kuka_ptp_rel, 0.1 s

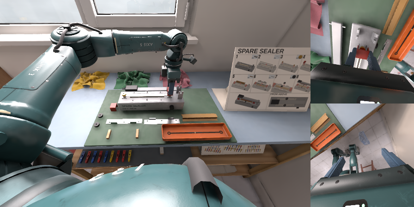R joints 143 70 -107 109 -61 115 -137, 337 -341 305, 0 1 -100, 0 -100 -1, 110. L joints 101 21 -99 77 -79 87 -15, 530 87 112, 0 0 -100, -94 -33 0, 33. Torso joints 247. Base. Head 18 45. Camera 107 25 438, 67 22 -71, 31 -95 0

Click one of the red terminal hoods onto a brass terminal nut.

L: PTP_REL {A1 -0.21, A2 0.03, A3 -0.10, A4 0.04, A5 -0.15, A6 -0.23, A7 0.00}
L: GRIP(0.9)
